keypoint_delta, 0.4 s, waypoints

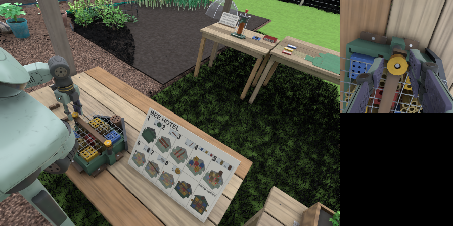R -386 661 654, 0 100 0, 42 0 91, 38. Base. Camera 821, 7 68 73, 99 -10 0

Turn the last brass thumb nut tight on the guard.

R501500501538499494464499503 B500500500
